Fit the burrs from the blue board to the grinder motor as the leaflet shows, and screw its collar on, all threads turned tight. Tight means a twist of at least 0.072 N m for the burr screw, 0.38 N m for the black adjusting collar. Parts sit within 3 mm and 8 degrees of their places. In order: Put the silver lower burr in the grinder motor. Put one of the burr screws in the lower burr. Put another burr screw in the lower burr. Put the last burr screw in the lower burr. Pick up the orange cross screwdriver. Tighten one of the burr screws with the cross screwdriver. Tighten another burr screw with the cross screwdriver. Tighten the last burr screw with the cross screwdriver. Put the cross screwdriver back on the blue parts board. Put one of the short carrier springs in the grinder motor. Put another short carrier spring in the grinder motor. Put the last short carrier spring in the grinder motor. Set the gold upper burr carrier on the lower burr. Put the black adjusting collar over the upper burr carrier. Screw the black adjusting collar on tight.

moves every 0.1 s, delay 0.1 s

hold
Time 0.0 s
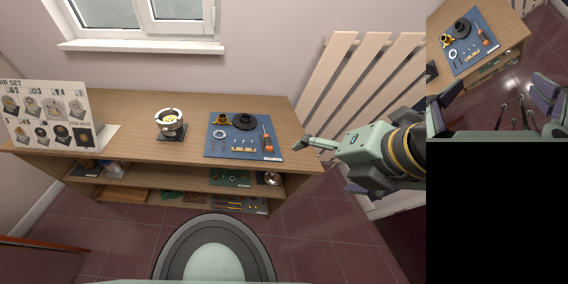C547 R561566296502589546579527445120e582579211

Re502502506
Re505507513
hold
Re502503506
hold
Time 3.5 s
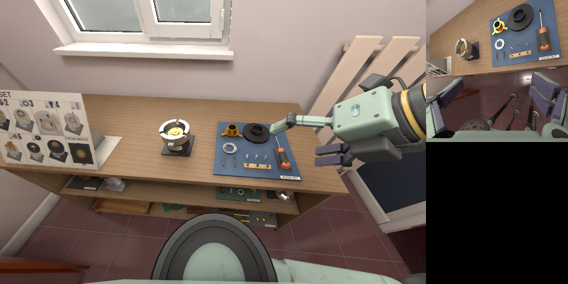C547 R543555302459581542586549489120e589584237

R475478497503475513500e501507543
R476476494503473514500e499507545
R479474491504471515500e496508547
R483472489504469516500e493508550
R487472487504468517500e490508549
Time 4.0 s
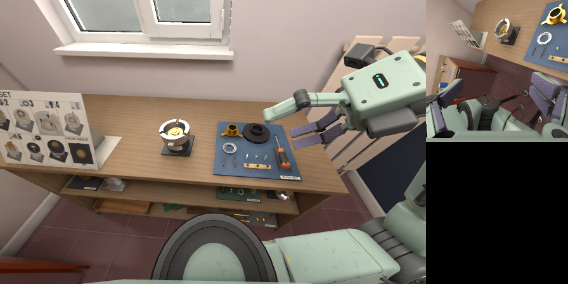C547 R530542299425564517565568533120e590588259

R493472485504467517500e486510551
R499472484504466518500e482508553
R506473486504465519500e478509552
R513475485505462521500e474510551
R519479481510458522500e471508549
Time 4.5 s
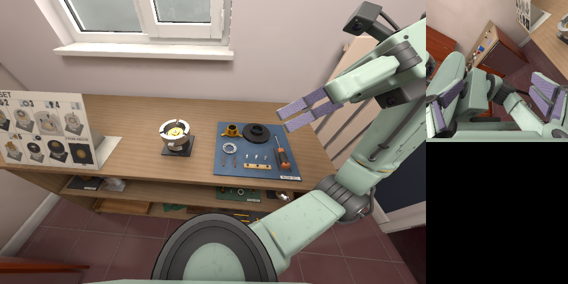C547 R530527291412536468508577564120e581592287

R525483473518453525500e467505549
R533490466525447530500e464502547
R542499465528444534500e463499543
R550507472528442538500e461498540
R555513484524442539500e458496538
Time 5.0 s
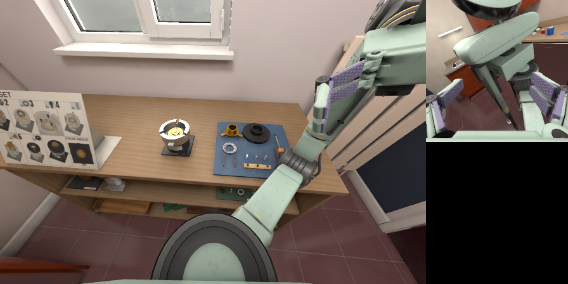C547 R547521275457526414418527550120e564594312

R554517493521442538500e454491537
R547519498519445533500
R539520501518448528500
R533524505517451524500e448470528
R531528512516451522500e444469525
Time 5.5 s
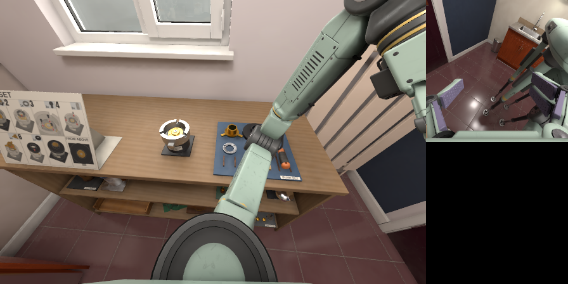C547 R573531273524554419419466453120e541587330

R527532521514452519500e444468519
R522534529512454516500e446470513
R517536537511454514500e445472509
R510536543510456511500e447473504
R504537548510457509500e448474500
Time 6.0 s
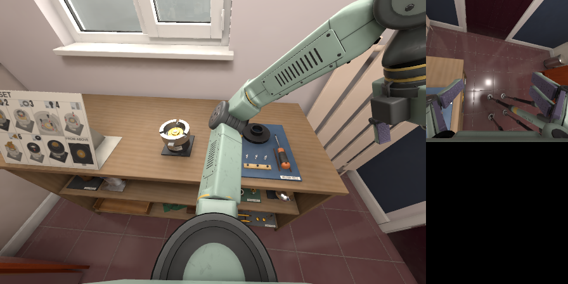C547 R586549288551581471498467405120e512571340

R497535550510460507500e450474496
R491533550510463506500e454475493
R484532551510464505500e455475490
R479531549509467503500e458477487
R474528547509470502500e461481486
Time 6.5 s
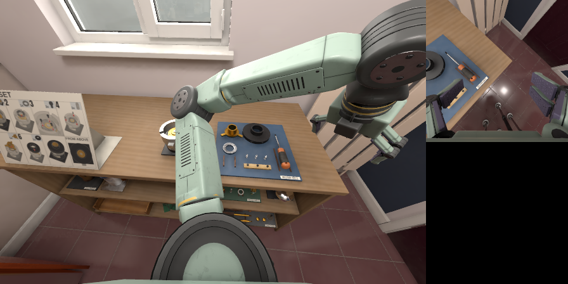C547 R582567315543588521565486425120e486558337

R472525542509473502500e466481485
R470523537508475502500e470482485
R470521533508478501500e473484485
R470518529507481501500e476485485
R470516525506483501500e479486485
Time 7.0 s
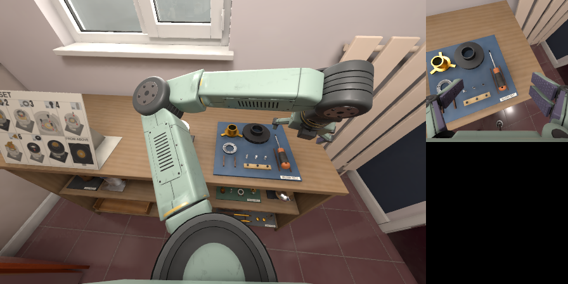C547 R566581337524583551593497462120e468549330

R473513521506485501500e482488487
R475511518505488501500e485490488
R478510514504490500500e487492489
R482508511503492500500e490493491
R487505508502494500500e494495493
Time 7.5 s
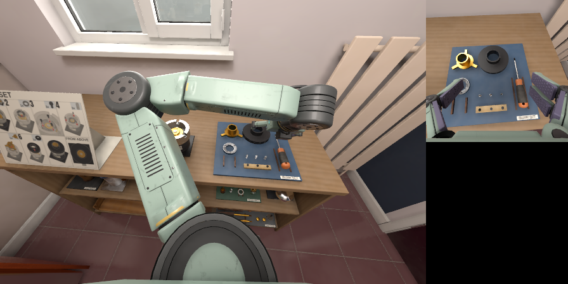C547 R553587347510578562599499485120e458543323

R490504505502496500500e496497495
R494502503501498500500e498498497
hold
hold
hold
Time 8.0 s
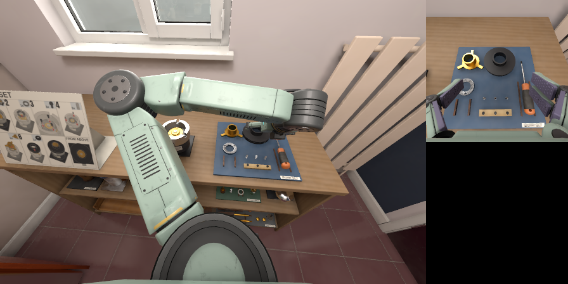C547 R549588349506577564600500491120e455541320

hold
hold
hold
hold
hold
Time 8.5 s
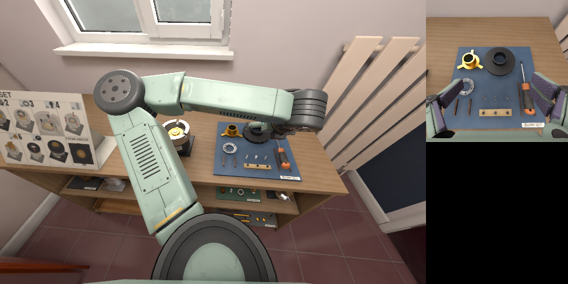C547 R549588349506577564600500491120e456541320

R493504502498499500500
R485510504495499501475
R475519507487497501500
R467528509478496502460
R461536511470495502500
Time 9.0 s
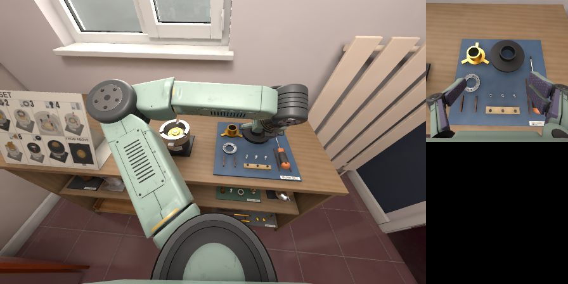C547 R541594352503585553600500494109e450545319

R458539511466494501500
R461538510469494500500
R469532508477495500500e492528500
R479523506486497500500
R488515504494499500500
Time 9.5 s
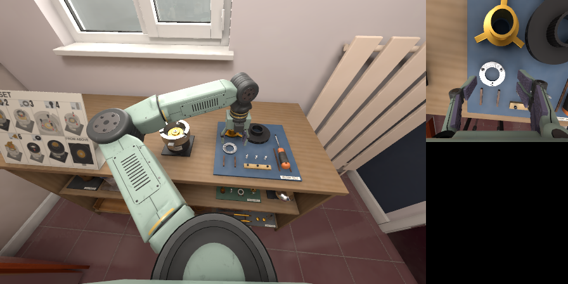C547 R522613357500600503600500503078e441562317

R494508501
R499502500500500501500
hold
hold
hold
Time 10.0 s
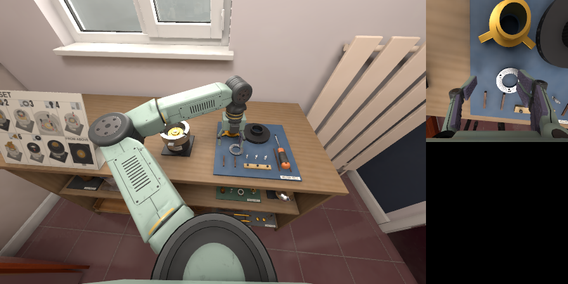C547 R520616357499600500600501503078e440565316

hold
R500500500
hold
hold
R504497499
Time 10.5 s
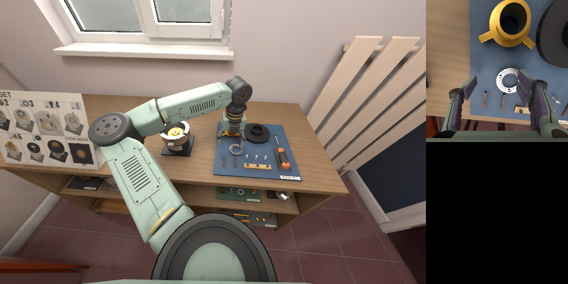C547 R520616357499600500600501503078e440565316

R508494498
R514496497500499500500
R517500496
R514503497
R508505498
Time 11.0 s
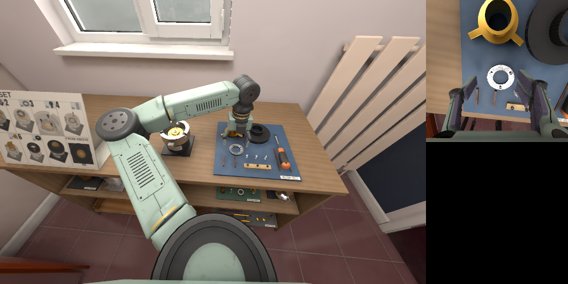C547 R526615356499600500600501504079e443563319

R504504499500500499500
hold
hold
hold
hold
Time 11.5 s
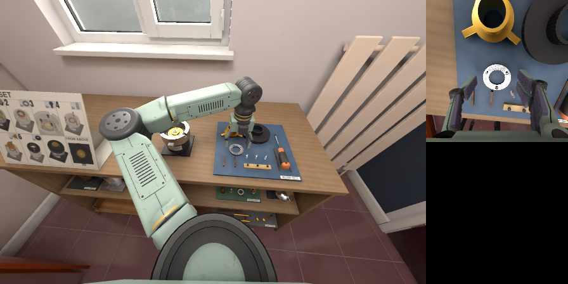C547 R527616356500600500600500504079e445564320

hold
hold
hold
R500503500
R500506500
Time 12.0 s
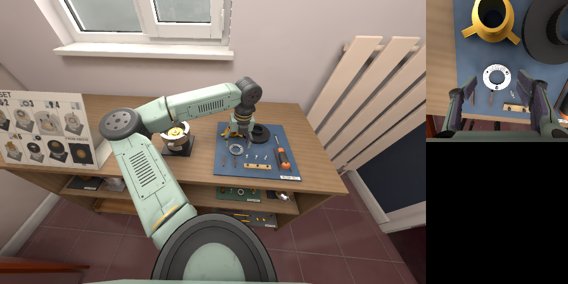C547 R527616356500600500600500504079e444564320

R500508500
R500509500
R500509501
R500507501
R500505500
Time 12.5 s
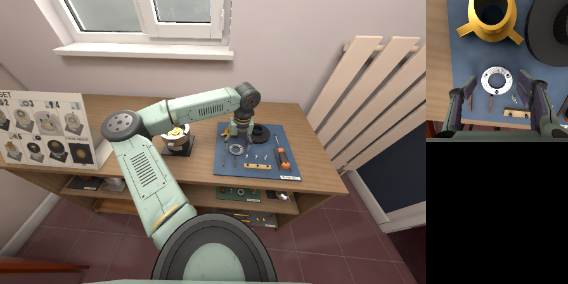C547 R527621356500600500600500504079e444566320

R499503500
R499502500
hold
hold
R500500500500500500475
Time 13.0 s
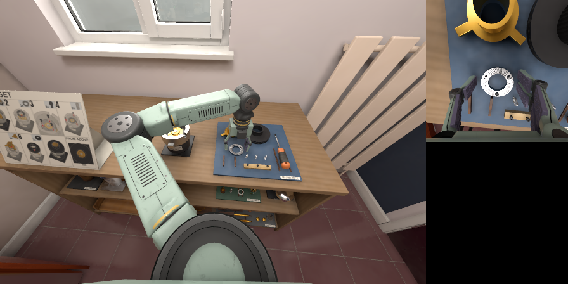C547 R527622356500600500600500504079e444567320

hold
hold
hold
hold
hold
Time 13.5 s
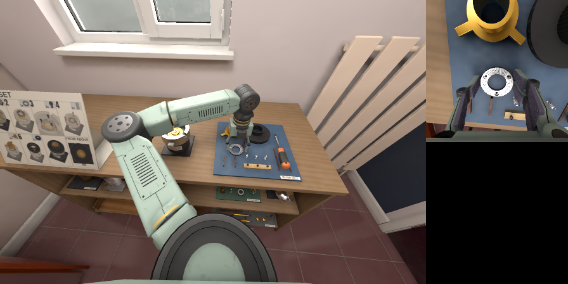C547 R527622356500600500600500504063e444567320

hold
hold
R500490500
R497479500500498500500
R487468501500493500500
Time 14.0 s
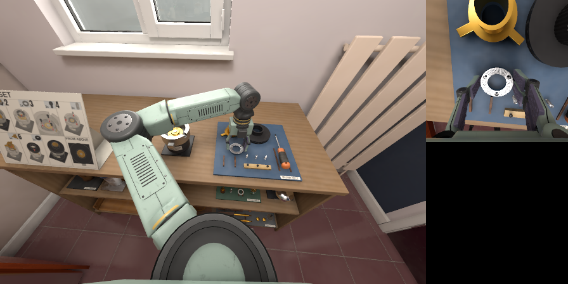C547 R527619356500600500600500505063e444566320

R476461503500488500500
R462460505500483500500e481483478
R451464506500478500500e476476468
R443470507500475500500e475470461
R440475507500474501500e477477462
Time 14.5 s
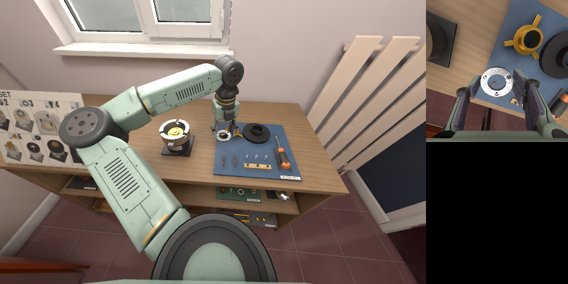C547 R508600358500600500594499534063e436555310

R438480508500473501500e480486465
R438484508500473500500
R438487507500475500500
R438491507500478501500
R447497506499484501500
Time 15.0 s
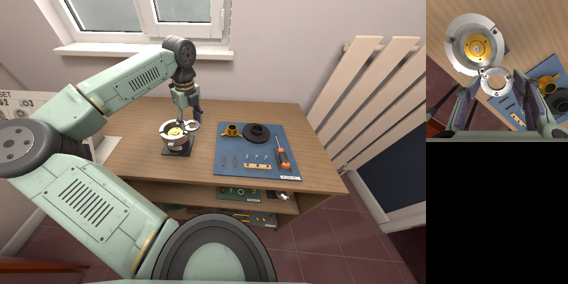C547 R475591362501600501567499574063e425548291

R458502505500489501500
R472507504500494501500
R486509502
R495507501
hold
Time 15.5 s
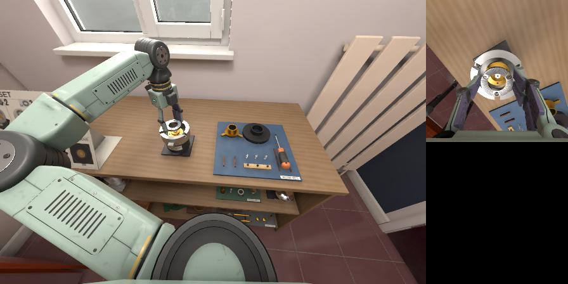C547 R458593364500600500556500583063e421549284

hold
R501499500500499500500
hold
hold
hold
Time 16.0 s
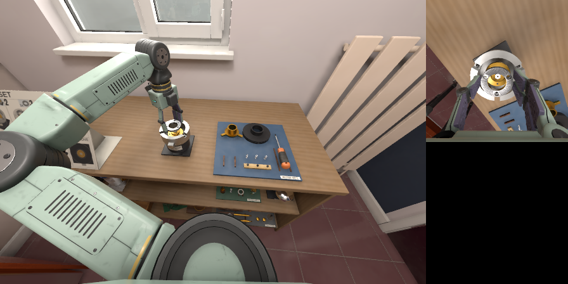C547 R458593364500600500555500583063e421549284

hold
hold
hold
hold
R500504501500499500500
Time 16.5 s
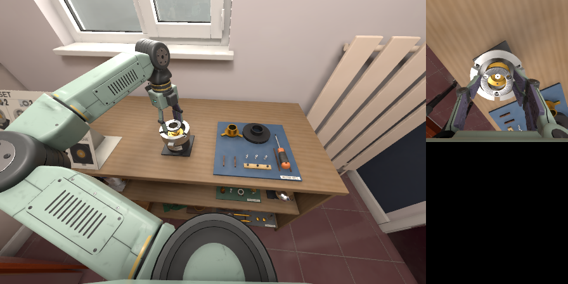C547 R458593364500600500555500583063e421549284

R500507501500498500500
R500508501
R500508500500499500500
R500508500
R500508500
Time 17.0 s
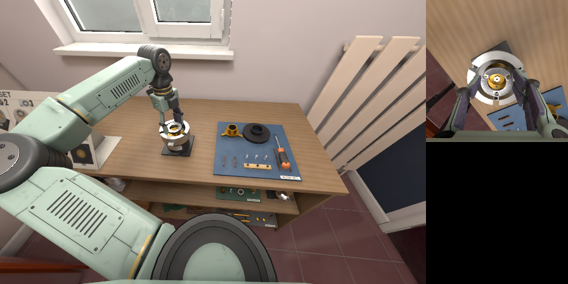C547 R458597365500600500553500585063e421551284

R500508500
R500507500
R500505500
R500503500
R500502500
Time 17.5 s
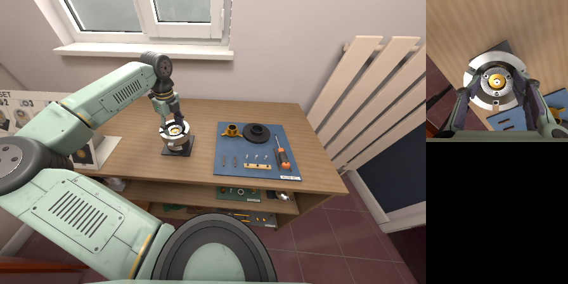C547 R458601365500600500553500585063e420552284

hold
hold
R500501500500500500510
R500501500500500500503
hold
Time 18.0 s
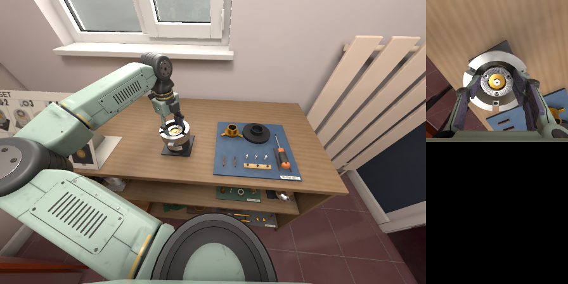C547 R458601365500600501553500585064e420553284

hold
hold
hold
hold
R500492500
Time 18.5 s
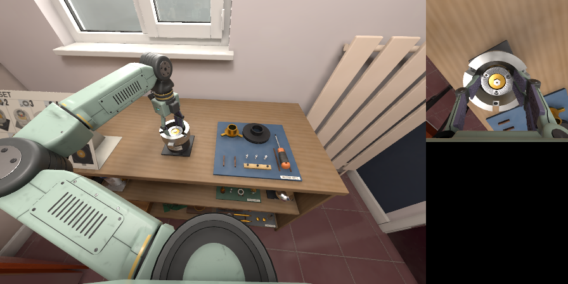C547 R458601365500600501553500585065e420553284

R501484500
R506477498500502500500
R514475495500505500492e504491503
R527483490500510500494
R539492485500515500477
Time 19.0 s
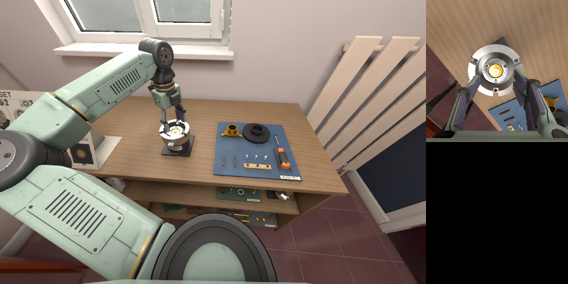C547 R463592363500600501558500581063e421549284

R548501481499521500500
R553507480499525500465
R555512479500529500500
R554515479500530499472
R553517479499531499500e511513527
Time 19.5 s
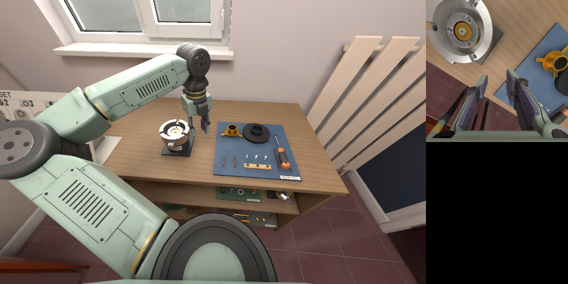C547 R490594352499600501588500548033e424549291

R554519480499532500500
R553520480500531499500
R552520480500529499500
R551522480500527499500
R549523481499523499500
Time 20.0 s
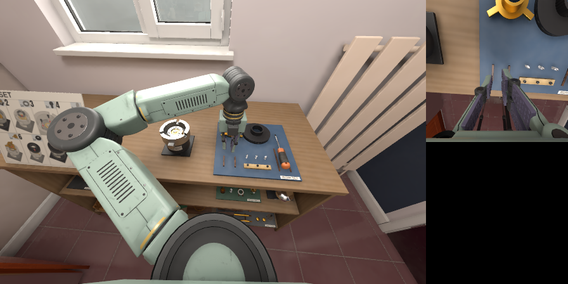C547 R518605341499600501600501493018e434554307

R541522484499517499500
R532519488500512499500e522510522
R521515492500506499500e516510515
R511511496
R504506498
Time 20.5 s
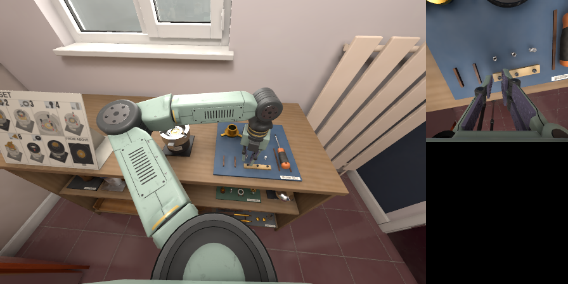C547 R536615334500600500595500470018e446558320

R501502499500500500500
hold
hold
hold
hold
